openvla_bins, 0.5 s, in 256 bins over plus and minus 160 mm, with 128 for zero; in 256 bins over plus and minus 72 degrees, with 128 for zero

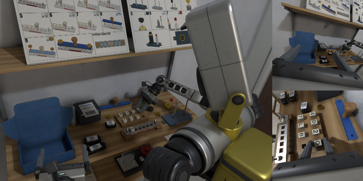R 18 107 1234, -63 77 10, -49 -49 72, 37. L -219 186 639, -26 -47 84, 96 -3 29, 110. Base. Camera 774, 9 -85 -52

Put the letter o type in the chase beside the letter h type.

129 119 122 128 128 128 0 128 128 128 128 128 128 255 128 128 128
